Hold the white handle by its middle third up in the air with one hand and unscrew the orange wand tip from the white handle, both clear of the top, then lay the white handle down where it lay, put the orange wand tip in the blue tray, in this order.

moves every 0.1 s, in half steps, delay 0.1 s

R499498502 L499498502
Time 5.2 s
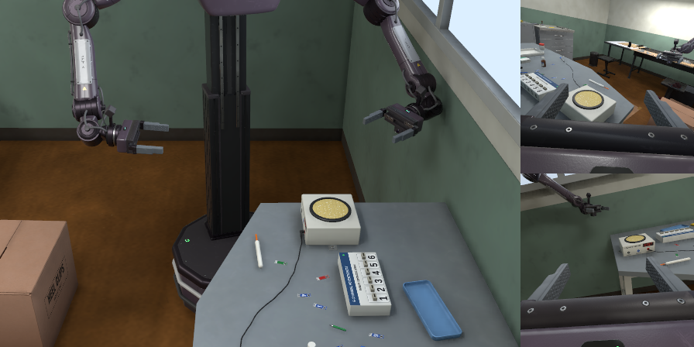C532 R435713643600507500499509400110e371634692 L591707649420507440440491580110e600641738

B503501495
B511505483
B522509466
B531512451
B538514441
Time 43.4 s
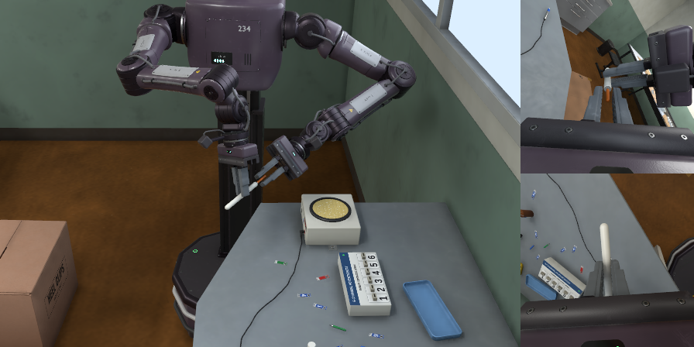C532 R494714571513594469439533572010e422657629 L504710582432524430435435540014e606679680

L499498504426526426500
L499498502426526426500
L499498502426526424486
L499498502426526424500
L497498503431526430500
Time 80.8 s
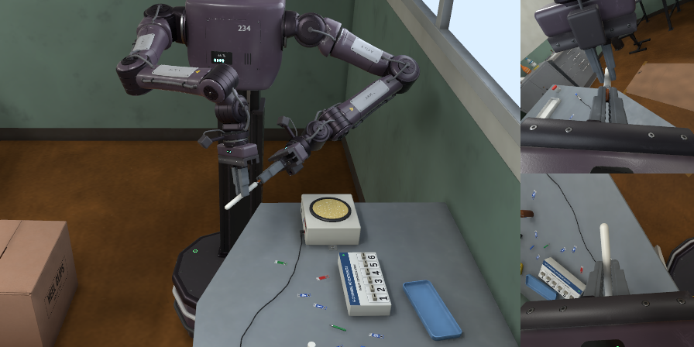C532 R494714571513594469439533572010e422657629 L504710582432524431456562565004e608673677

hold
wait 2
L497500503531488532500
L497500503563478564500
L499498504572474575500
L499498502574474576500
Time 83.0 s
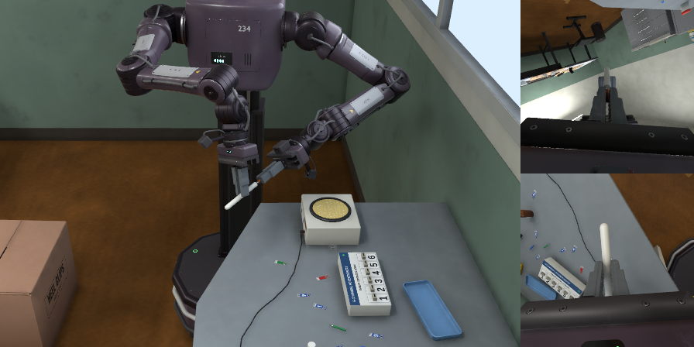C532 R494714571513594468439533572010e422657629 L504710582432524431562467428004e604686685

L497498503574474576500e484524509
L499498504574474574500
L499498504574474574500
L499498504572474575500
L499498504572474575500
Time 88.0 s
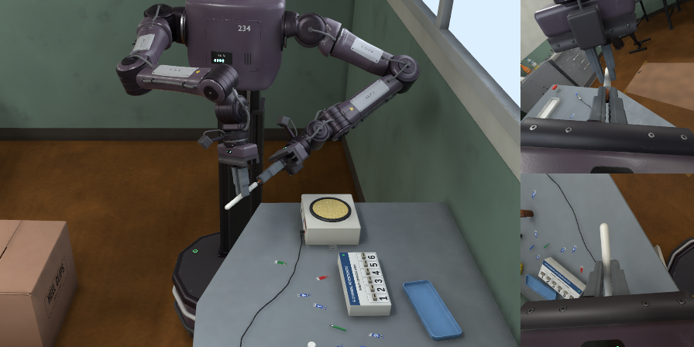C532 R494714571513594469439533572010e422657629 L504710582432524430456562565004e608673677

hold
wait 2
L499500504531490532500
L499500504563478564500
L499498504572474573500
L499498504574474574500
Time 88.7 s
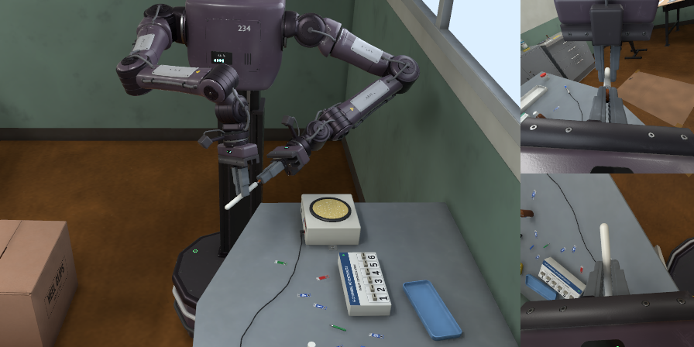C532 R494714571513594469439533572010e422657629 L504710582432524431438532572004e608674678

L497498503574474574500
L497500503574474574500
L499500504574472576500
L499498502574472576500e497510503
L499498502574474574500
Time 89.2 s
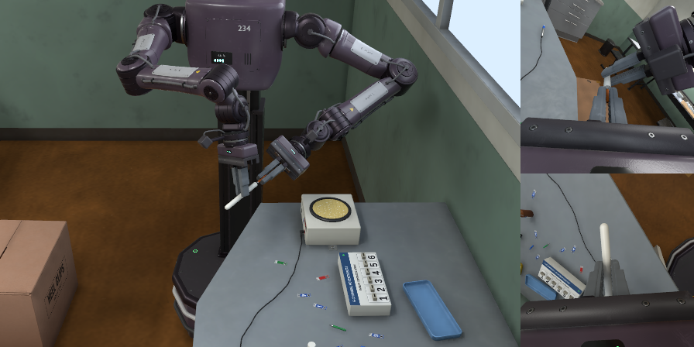C532 R494714571513594469439533572010e422657629 L504710582432524430434437542004e607677680

L499498502574474574500
L497500503574474576500
L497500503574474576500
L499498504574474574500
L499498504574474574500
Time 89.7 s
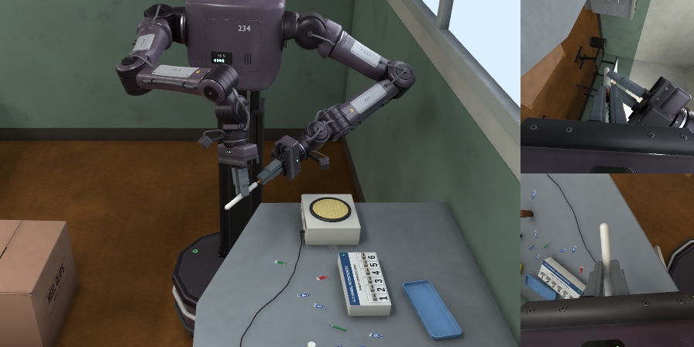C532 R494714571513594468439533572010e422657629 L504710582432524431496404471004e606680682

L499498504574474574500
L497498501574474574500
L497498501574474576500
L499500504574474576500
L499500504574474574500e489522509
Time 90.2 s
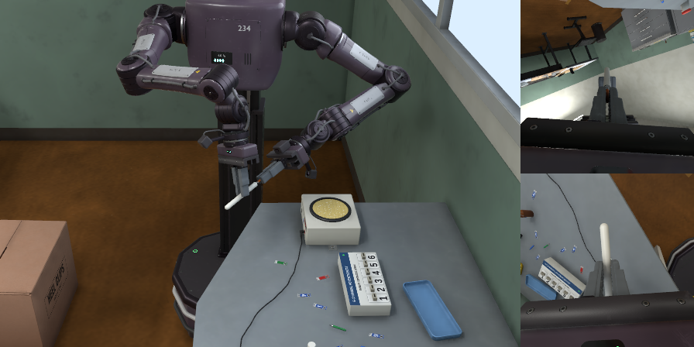C532 R494714571513594469439533572010e422657629 L504710582432524431561467428004e604685685

L499498504574474574500
L499498504574474576500
L499498504574474576500
L499498504574474574500
L501498504574474574500
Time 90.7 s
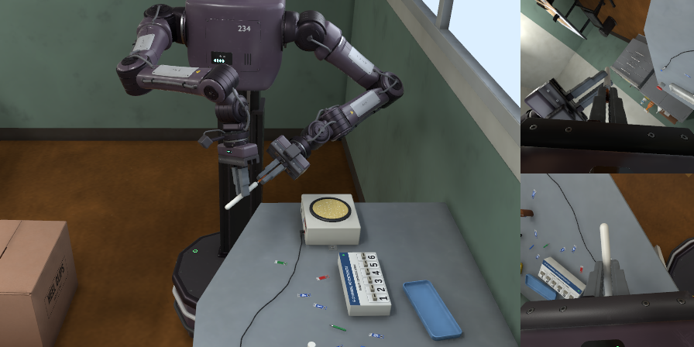C532 R494714571513594469439533572010e422657629 L504710582432524431566562457004e600692689

L501498504574474576500
L501498504574474576500e476528515
L501498504574474574500
L501498504568476567500
L501500504543484542500
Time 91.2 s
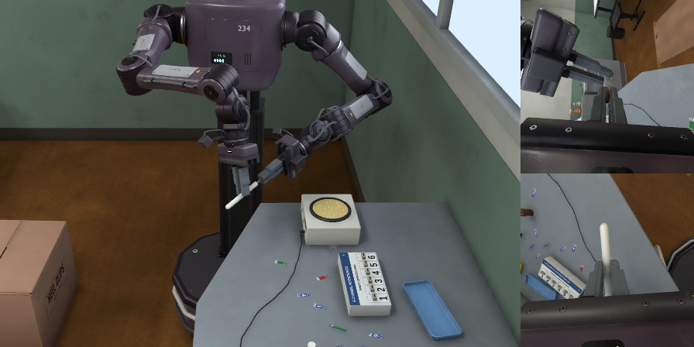C532 R494714571514594469439533572010e422657629 L505710582432524431504596529004e593700694

L499498504514494515500
hold
L501498504
L501498504498502499510
hold
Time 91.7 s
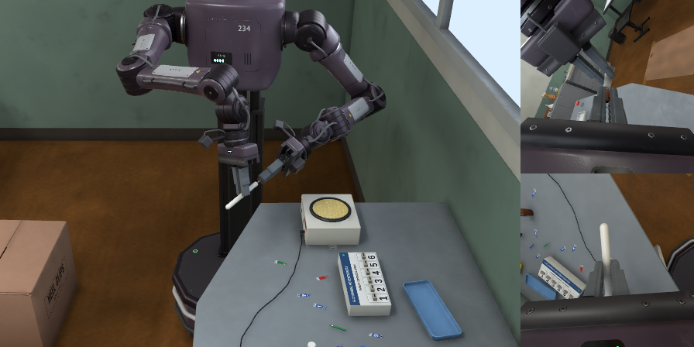C532 R494714571514594469438533572010e422657629 L505710582432524430483587546004e590703696

L501498504499500497500
hold
hold
hold
L497498501494502494500
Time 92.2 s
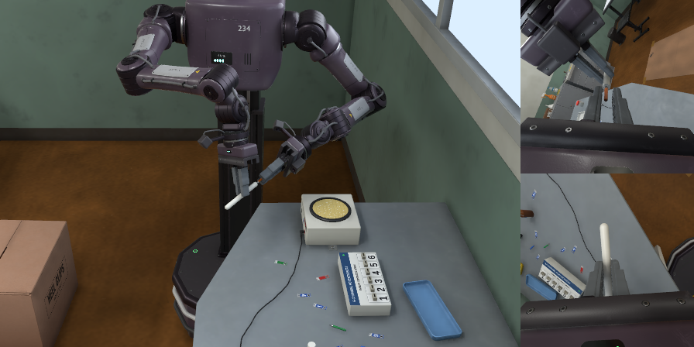C532 R494714571514594469439533572010e422657629 L505710583432524431484587546014e590703696

L496498501469512468500
L497498501440522440500
L497498501428526427500
L497498501426526426500e529468476
L497498501424526426500
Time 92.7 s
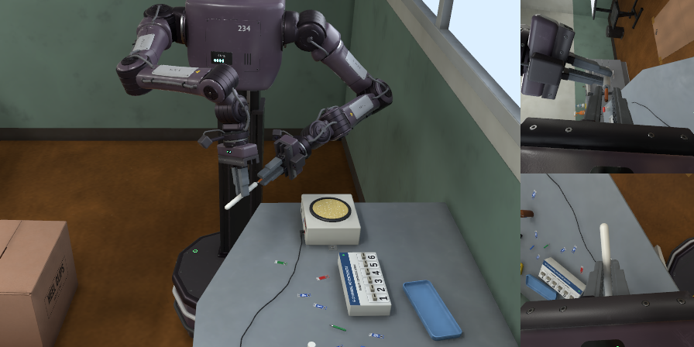C532 R494714571513594469439533572010e422657629 L505710583432525431525596510014e595698693

L497500501426526424500
L497498501426526424500
L497498501426526424500
L497498503426526426500
L499498504424526426500
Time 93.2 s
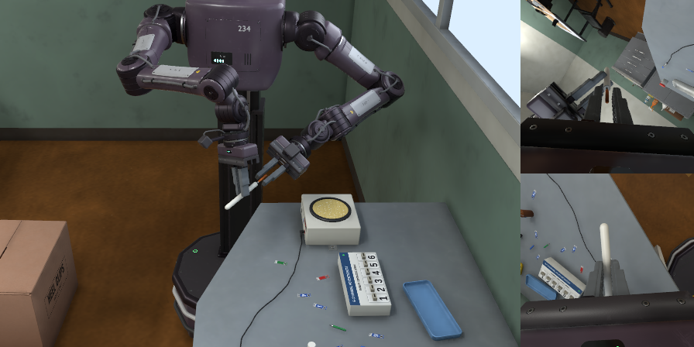C532 R494714571514594469439533572010e422657629 L504710582432525431572539443014e601690688

L499500504426526424500
L497498501426526424500
L497498501426526424500
L499498504426526424500
L499498504426528426500
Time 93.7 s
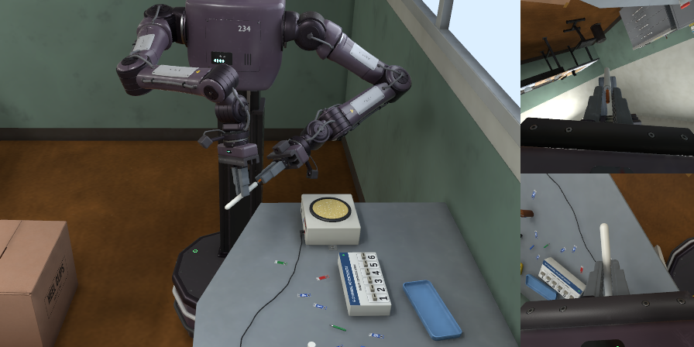C532 R494714571513594469439533572010e422657629 L504710582432525430548443433014e605683684

L499498504426528426500
L499498502424526424500
L497498503424526424500
L497498503426526426500
L499500502426526426500
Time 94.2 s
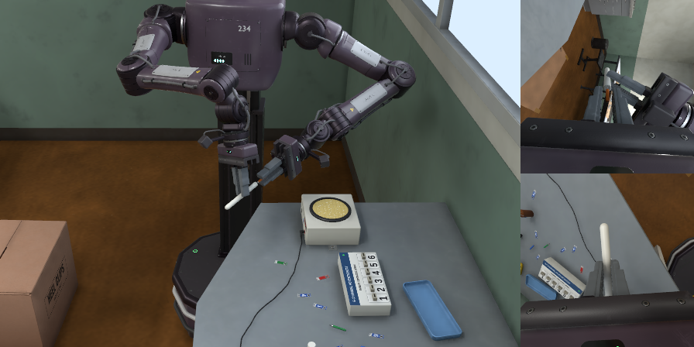C532 R494714571513594469439533572010e422657629 L504710582432524431475404490014e607679681

L499498502426526426500
L499498504426526424500
L497498503426526424500
L497498501424526426500
L499498502426526426500
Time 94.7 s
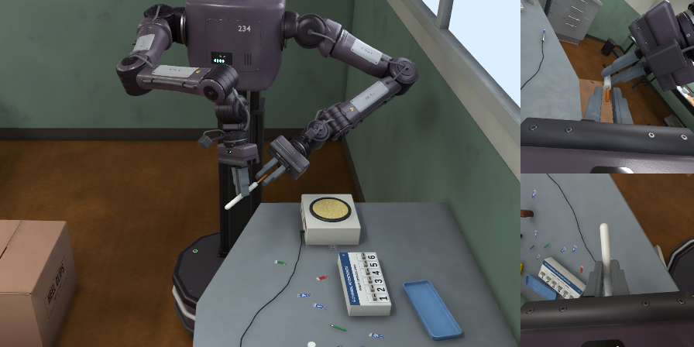C532 R494714571513594469439533572010e422657629 L504710582432524431428460556014e608675679

L499498504426526424486
L497498503426528424500
L497498501431526430500
L499498502457514458500
L499500504486504485500
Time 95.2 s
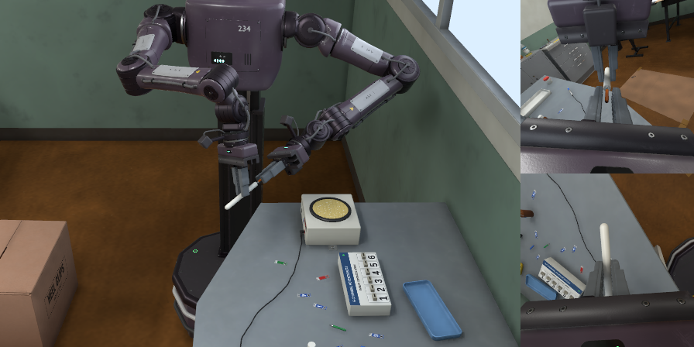C532 R494714571513594469439533572010e422657629 L504710582432524431450555568006e608673677

hold
L499498504500500500500
hold
hold
L499500502531490532500
L499500502563478564500
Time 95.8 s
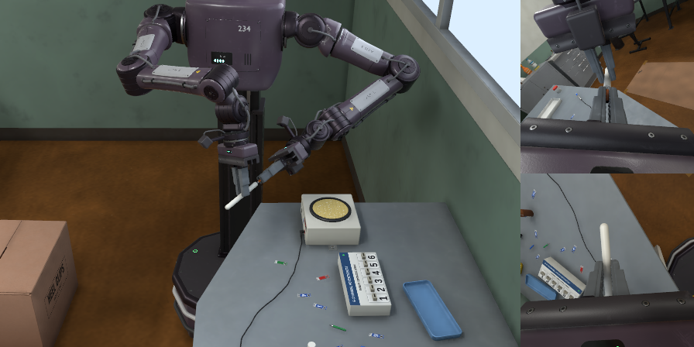C532 R494714571514594469439533572010e422657629 L504710582432524431453558566004e608673677

L499500504572474573500
L499498504574474574500
L499498504574474574500e497506501
L499498504574474574500
L499500504574474574500
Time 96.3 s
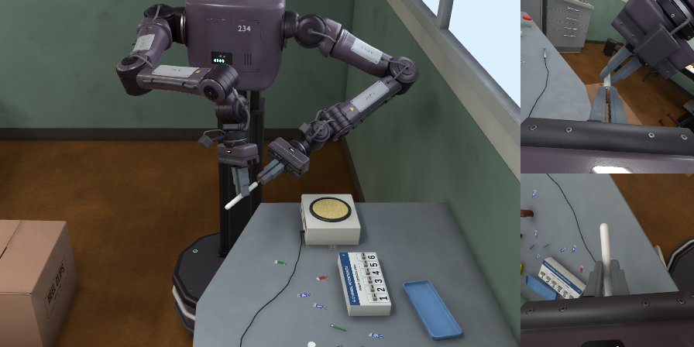C532 R494714571513594469439533572010e422657629 L504710582432524431428463559004e608675679

L499500504574472574500
L499498504574472574500
L499498504574474576500
L497498503574474576500
L499498504574474574500
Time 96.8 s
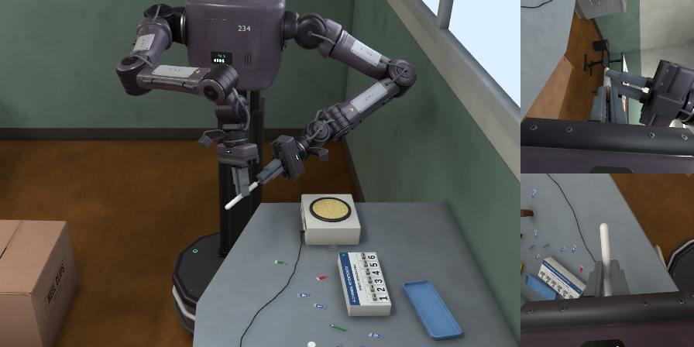C532 R494714571513594469439533572010e422657629 L504710582432524430474404493004e607678681

L499498504574474574500
L499498504574474576500
L499500504574474576500
L499498504574474574500
L499498502574474574500e492518506
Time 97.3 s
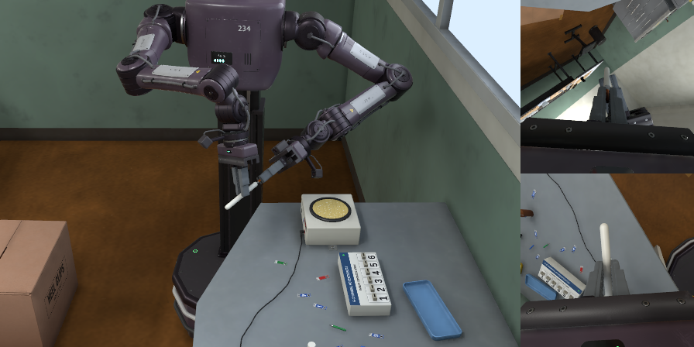C532 R494714571513594469439533572010e422657629 L504710582432524430546440434004e605682684

L497498503574474576500
L499498504574474576500
L499498504574474576500
L499498504574474574500
L501498504574474574500
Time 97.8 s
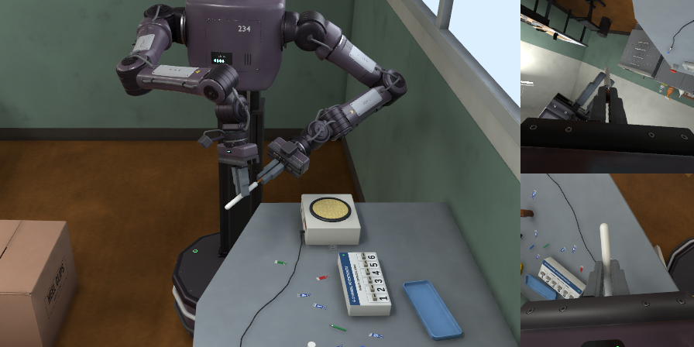C532 R494714571514594469439533572010e422657629 L504710582432524431573536442004e602688687

L501498504574474576500
L501498504574474576500e480526514
L501498504574474574500
L501498504574474574500
L501498504574472576500
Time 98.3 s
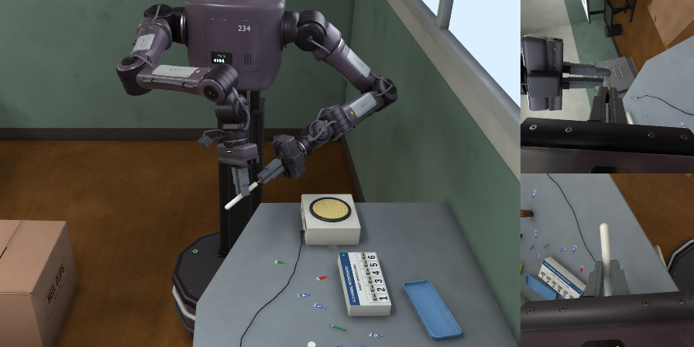C532 R494714571513594468439533572010e422657629 L505710583432525431527596508004e597696692

L499498502567474569500
L497498501541486541500
L497498501514496513500
hold
hold
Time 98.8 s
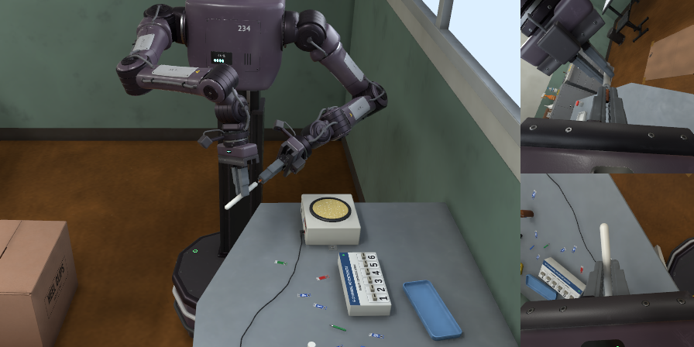C532 R494714571514594469439533572010e422657629 L505710583432525431484587547004e591702695

L523490527
R499500504499498502500 L548486544500498500500e538458549
R502506507497492503500 L567496527509490503500e534460543
R506516508496486505500 L577510497518480504500e515480524
R506530506497480509500e507492498 L577522471522474503500e485516512
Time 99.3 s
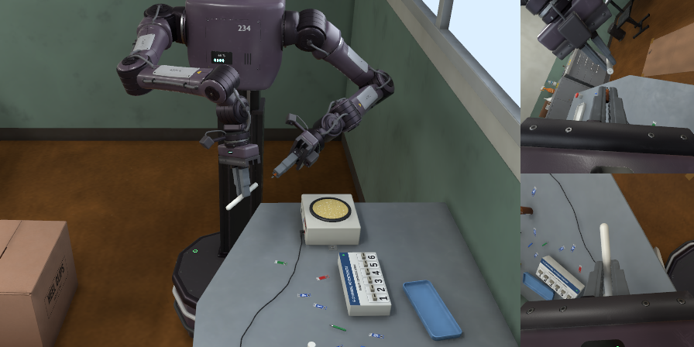C532 R494715572513594468435533569010e422657629 L517709588435527429480584550004e597695704

R508536507496474511500e510482497 L574528457523472506500e455548502
R508538509494470513500e510486497 L570528456523470506500e446554490
R509538511494468513500e513496498 L571528459521470505500e436558483
R511540512496468513500 L571528459521470507500e423562472
R511540510495468515500 L569528458521468507500e420556462
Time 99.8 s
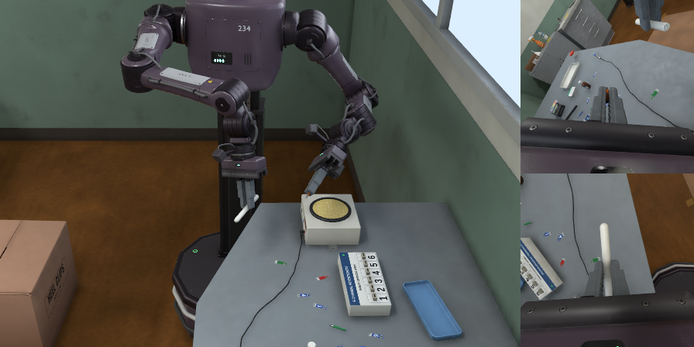C532 R497726573510594467416526547010e424655629 L538717576454540421460571558004e586706704

R511540510495468515500 L569528458519468506500e430542457
R511542512496468513500 L571528459517468506500e441530455
R511542512496470513500 L571526459516466508500e454520455
R511540512496470513500 L571526459515466507500e455516451
R509540510495468515500 L573526459513466506500e442516447
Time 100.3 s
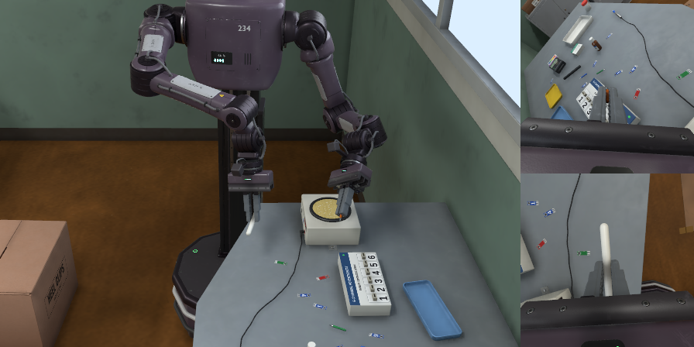C532 R501738576507594466403514519010e429657629 L558725564476551418438557554004e568716694

R509540510495468515500e524518504 L573526459513464506500e433514443
R509544510497472514500e525524506 L572526461510464508500e433508443
R510550508498476512500e530522506 L570526460508464507500e443500445
R508554503497484508500 L572524461508464507500e460494449
R505558497499492504500 L572524461509462505500e477488450
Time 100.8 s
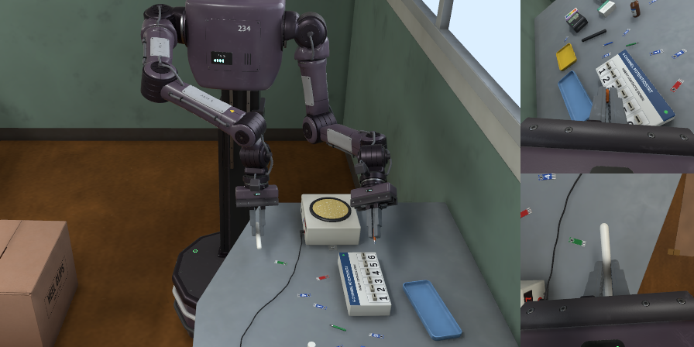C532 R504752577504593465400502492010e435662630 L578733552498559419418546535004e551719679

R502550494 L572524463507462504500e493486453
R501540496 L569522464504464506500
R500528500 L565518469501468503500
R500516500 L557514475500472500500
R497506501 L535506489500482500500
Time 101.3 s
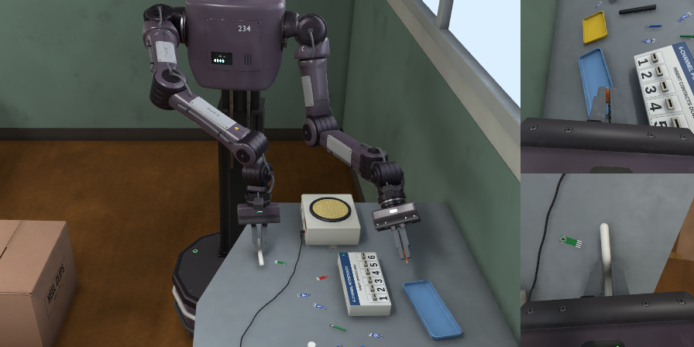C532 R505764576504593465401500490010e441668633 L597741542519564426409539510004e550716667

hold
hold
hold
hold
L500498500
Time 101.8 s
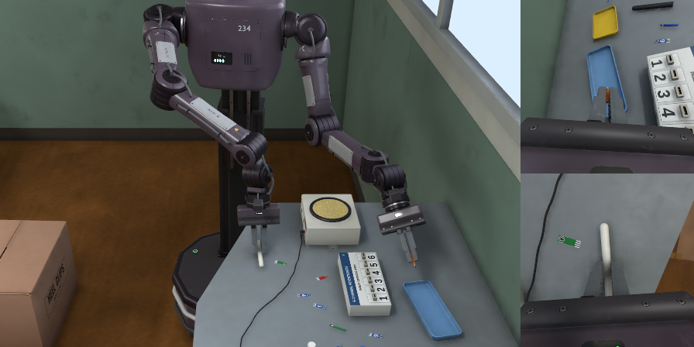C532 R505764576504593464401501490010e441669633 L600741541523564427408539505004e551714665

R499498504499500502515
hold
R497498503500500500500 L499496504
hold
hold
